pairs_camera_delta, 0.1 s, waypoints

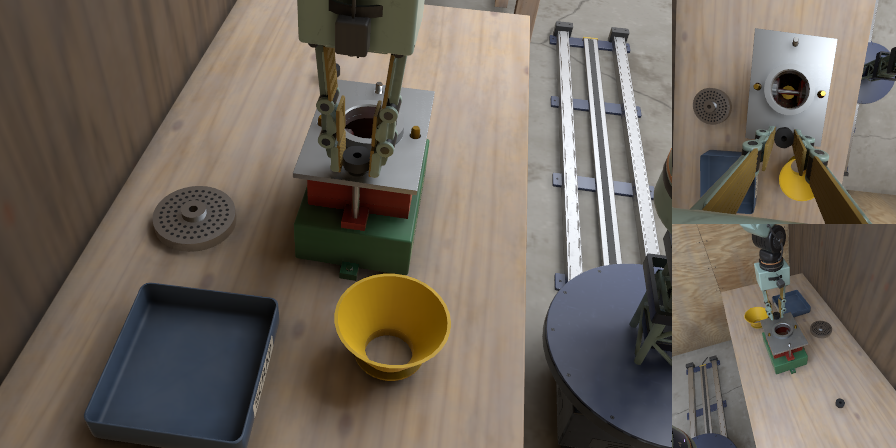R 26 -88 844, -1 70 72, 98 16 -15, 34. Camera 1555, 1 -70 -72

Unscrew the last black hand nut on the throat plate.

position x=+0 y=-1 z=-1 rotation rx=+0.3 ry=-25.5 rz=-26.2 grip=-34
